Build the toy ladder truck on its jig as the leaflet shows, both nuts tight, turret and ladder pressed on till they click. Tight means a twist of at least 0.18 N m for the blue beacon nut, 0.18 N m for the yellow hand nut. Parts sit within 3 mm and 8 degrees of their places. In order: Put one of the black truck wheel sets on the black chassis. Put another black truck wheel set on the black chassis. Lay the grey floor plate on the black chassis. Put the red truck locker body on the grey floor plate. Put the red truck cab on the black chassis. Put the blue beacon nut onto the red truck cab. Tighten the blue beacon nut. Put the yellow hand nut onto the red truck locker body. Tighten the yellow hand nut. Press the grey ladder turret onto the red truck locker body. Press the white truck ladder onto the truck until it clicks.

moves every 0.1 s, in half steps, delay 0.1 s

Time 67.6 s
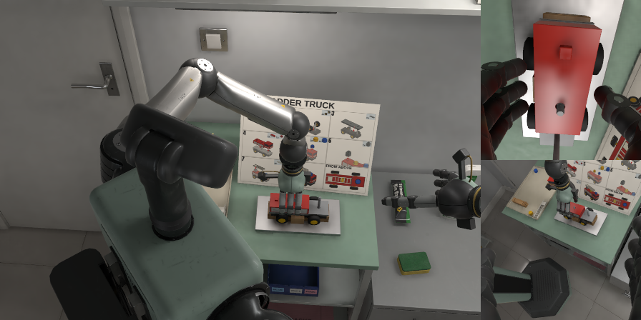C551 R584735422449561561585523547126t500425645i523574647m500574647r477574647e587710312 L528841495501600498507502600062t500541645i523461647m500461646r477461647e466730508

L497448499t500496500i500502500m500502500r500502500
L494428499502502499500t500499500m500501500r500501500e487460510
L486418500505504497500e480454513
L464420499512512493500e452456518
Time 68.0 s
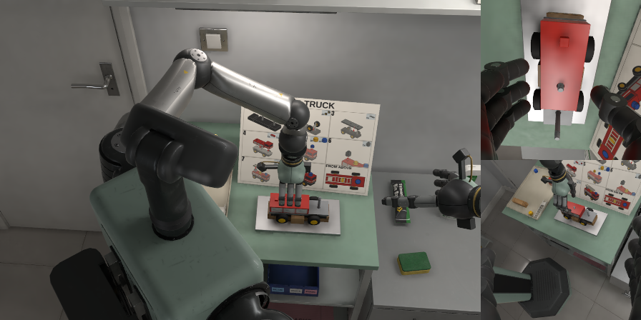C551 R584735422449561561585523547126t500425645i523574647m500574647r477574647e587710312 L527827495503600500509500600059t500539645i523462647m500462646r477462647e462722511

L440428498520522487500t500501500
L412440496531532481500
L391454495537542480500
L383466502541548486500
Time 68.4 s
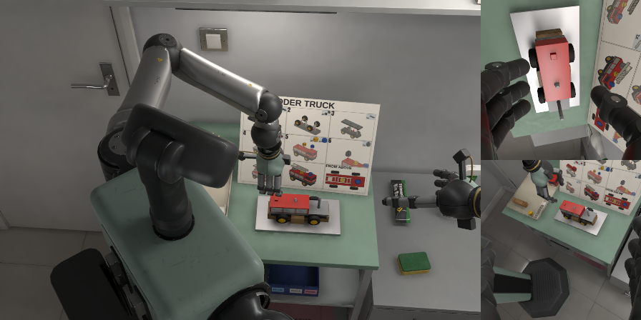C551 R584735422449561561585523547126t500425645i523574647m500574647r477574647e587710312 L506813495520596522534473590059t500539645i523462647m500462646r477462647e439716515

L384474514545552496500
L391486533540556511500
L397496550535558523500
L415508564525556532500
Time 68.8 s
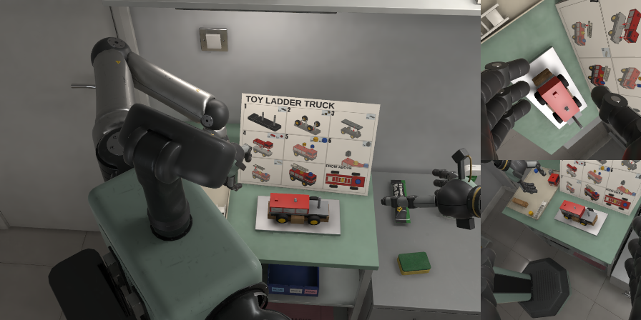C551 R584735422449561561585523547126t500425645i523574647m500574647r477574647e587710313 L486810502525589538565456562059t500539645i523463647m500462647r477462647e409717510

L427516576514556538500
L448522587500554538500
L461530597486552537500
L479536603473548533500
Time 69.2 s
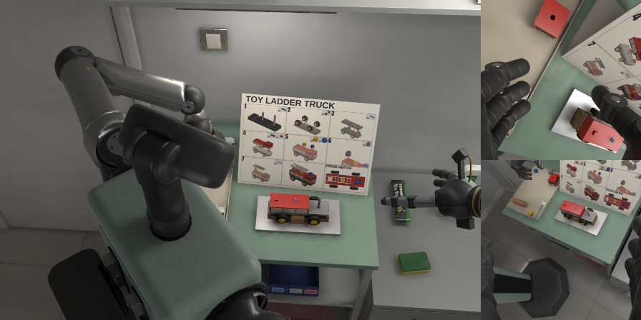C551 R584735422449561561585523547126t500425645i523574647m500574647r477574647e587710313 L473815521514594531593477529059t500539645i523463647m500462646r477462647e396716505

L491542602466546528500
L499544585468538520500e582500536
L499550571472530515500
L501554547482520509500
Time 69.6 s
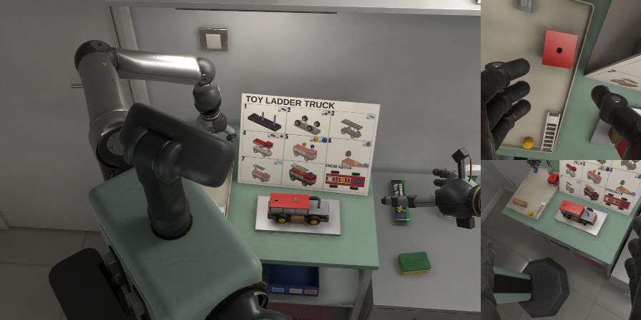C551 R584735423449561561585523547126t500425645i523574647m500574647r477574647e587710313 L472826541504600505600496503059t500539645i523463647m500462647r477462647e411717511

L498562523489512505500
L497558507
L499550498
L498538497
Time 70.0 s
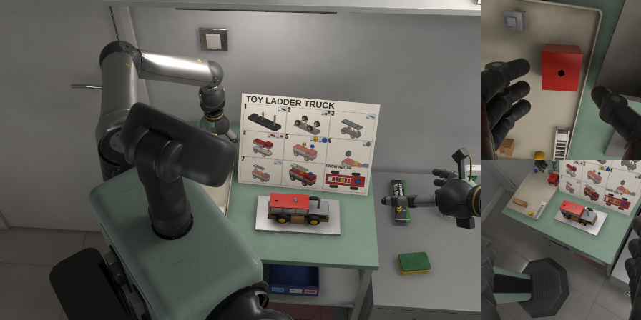C551 R584735422449561561585523547126t500425645i523574647m500574647r477574647e587710312 L471839544501600499600499497059t500539645i523463647m500462646r477462647e421721513

L499526498
L501512497
L501502497
hold
